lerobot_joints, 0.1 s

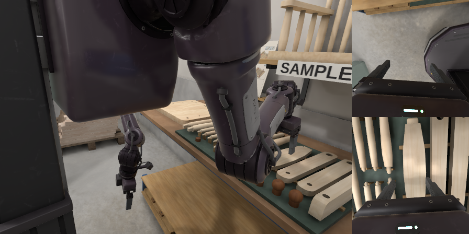R joints 26 -2 -14 79 -4 -92 26, 611 -126 847, 23 -3 -97, -14 -99 0, 82. L joints 44 43 -124 93 -34 -44 119, 188 269 574, -1 23 -97, -29 -93 -21, 110. Torso joints 741. Base. Camera -93 -385 1162, 60 73 -32, 78 -63 3
{"right_j1.pos": 25.8, "right_j2.pos": -1.5, "right_j3.pos": -13.8, "right_j4.pos": 79.4, "right_j5.pos": -4.1, "right_j6.pos": -92.0, "right_j7.pos": 25.7, "right_grip.pos": 75, "left_j1.pos": 44.2, "left_j2.pos": 42.7, "left_j3.pos": -123.7, "left_j4.pos": 93.1, "left_j5.pos": -33.8, "left_j6.pos": -44.3, "left_j7.pos": 119.0, "left_grip.pos": 100, "t1.pos": 740.5, "forward.pos": 0.0, "left.pos": 0.0, "turn_left.pos": 0.0}

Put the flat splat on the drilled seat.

{"right_j1.pos": 30.2, "right_j2.pos": -2.1, "right_j3.pos": -11.1, "right_j4.pos": 71.3, "right_j5.pos": -4.1, "right_j6.pos": -90.4, "right_j7.pos": 24.7, "right_grip.pos": 75, "left_j1.pos": 44.2, "left_j2.pos": 42.7, "left_j3.pos": -123.8, "left_j4.pos": 93.1, "left_j5.pos": -33.7, "left_j6.pos": -44.3, "left_j7.pos": 119.0, "left_grip.pos": 100, "t1.pos": 740.5, "forward.pos": 0.1, "left.pos": 0.2, "turn_left.pos": 0.0}
